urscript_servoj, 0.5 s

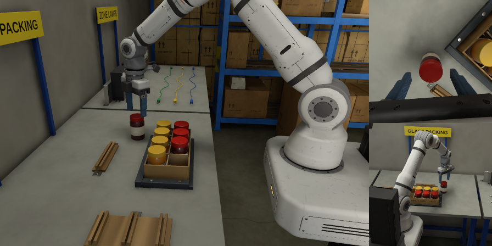R joints 18 39 90 0 51 -71, 622 -188 113, 0 0 -100, -79 61 0, 76. Torso joints 503. Base. Camera 313 702 479, 13 -90 -41, -99 -16 2
servoj([0.3223, 0.6800, 1.5723, 0.0007, 0.8851, -1.2324])
rq_move(79)
set_torso([0.503])
set_base([0.000, 0.000, 0.0000])

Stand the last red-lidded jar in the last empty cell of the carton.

servoj([0.3218, 0.7253, 1.5913, 0.0006, 0.8202, -1.2317])
rq_move(158)
